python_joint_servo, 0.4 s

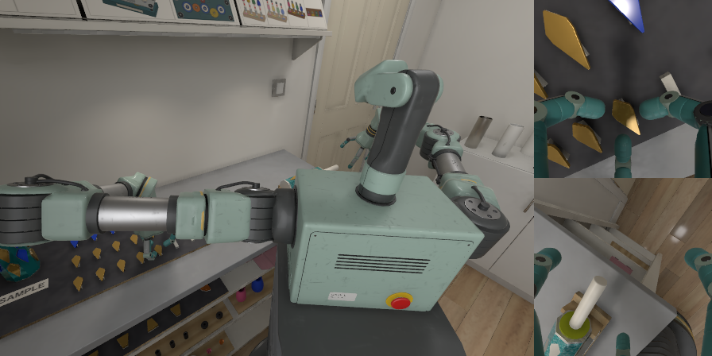R joints 96 24 -100 46 -96 80 -42, 726 -211 135, 29 23 -93, -72 -59 -37, 138, tips 0 -77 147, 67 39 147, -67 39 147. L joints 60 112 -87 124 -116 75 -62, 198 539 22, 0 0 -100, 57 -82 0, 39, tips 0 27 132, 25 -14 133, -24 -14 133. Torso joints 326. Base. Camera -335 196 659, 84 0 -54, 3 -100 5
right.servo_j([1.672, 0.425, -1.745, 0.803, -1.683, 1.390, -0.741])
right.gripper.move(0.138)
right.move_thumb(0.000, -0.077, 0.147)
right.move_index(0.067, 0.039, 0.147)
right.move_middle(-0.067, 0.039, 0.147)
left.servo_j([1.046, 1.955, -1.512, 2.167, -2.023, 1.302, -1.086])
left.gripper.move(0.039)
left.move_thumb(0.000, 0.027, 0.132)
left.move_index(0.025, -0.014, 0.133)
left.move_middle(-0.024, -0.014, 0.133)
torso.move(0.326)
base.move(0.000, 0.000, 0.000)

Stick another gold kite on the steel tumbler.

right.gripper.move(0.137)
right.move_thumb(0.000, -0.077, 0.146)
right.move_index(0.066, 0.039, 0.146)
right.move_middle(-0.066, 0.038, 0.146)
left.servo_j([1.045, 1.951, -1.521, 2.164, -2.026, 1.291, -1.080])
left.gripper.move(0.026)
left.move_thumb(0.000, 0.021, 0.132)
left.move_index(0.017, -0.010, 0.133)
left.move_middle(-0.018, -0.010, 0.133)
